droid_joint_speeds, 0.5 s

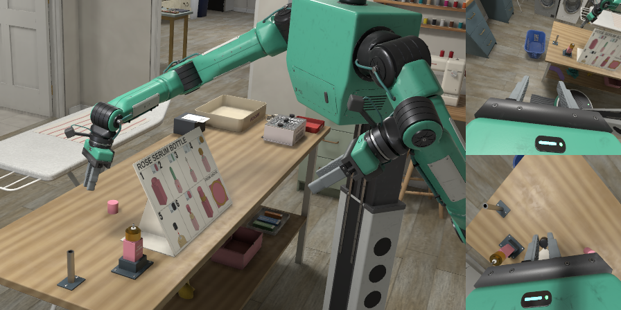R joints 52 33 -66 76 -128 70 30, 705 -235 199, 26 4 -97, 16 -99 0, 18. L joints -13 43 51 125 -88 98 -33, 398 477 491, 54 -50 -68, -68 -74 0, 60. Torso joints 898. Camera 976 1333 923, -39 -85 -36, -92 39 7

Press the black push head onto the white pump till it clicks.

[0.04, -0.19, -0.13, 0.07, 0.06, 0.00, -0.41, 0.93, 0.00, 0.00, 0.00, 0.00, 0.00, 0.00, 0.00, 0.45, 0.000]
